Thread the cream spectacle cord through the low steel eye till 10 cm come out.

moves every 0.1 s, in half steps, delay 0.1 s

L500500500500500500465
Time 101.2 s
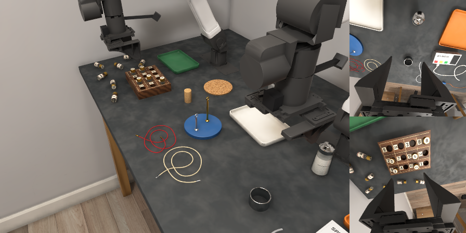C537 R462608483500600499545500410075 L559598366500600500545500411075

L496502500500496500500
L488504500500488500500
L474510500500474500500
L456514501500460500500
L439520500500444500500
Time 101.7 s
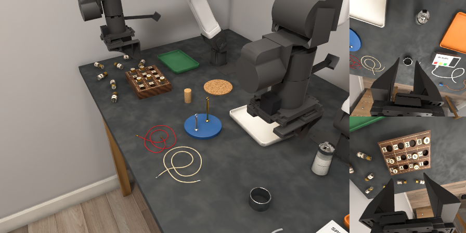C537 R462608483500600499545500410075 L555600366500600501557501418040

L423524501500428500500
L416528500500420500500
L413530500500418500500
L413532500500418500500
L414534501500420500500
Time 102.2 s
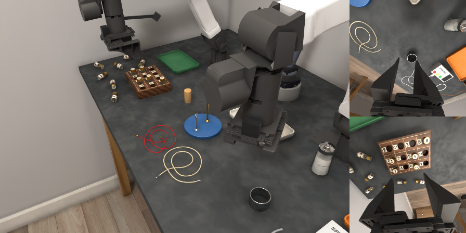C537 R462608483500600499545500410075 L535606366500600501595501468040

L414534501500420500500
L413532500500418500500
L412530498500416500500
L410532499499418498500
L418536501499424498500
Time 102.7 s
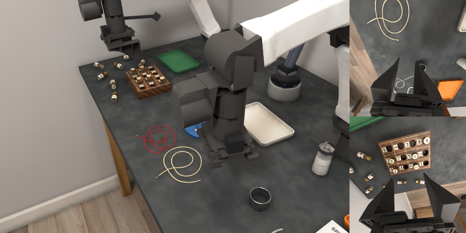C537 R462608483500600499545500410075 L515614367500600500594500533040

L428540502500434500500
L446548500500450500500
L465558500500468500500
L480560503500482500500
L489558502
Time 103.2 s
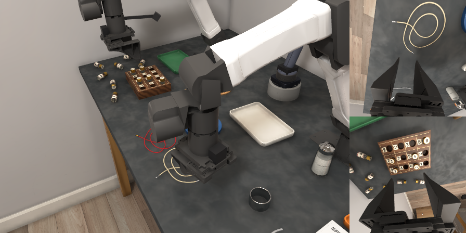C537 R462608483500600499545500410075 L503625367500600500576500565040

L496546500
L500532500
L502518499
hold
hold
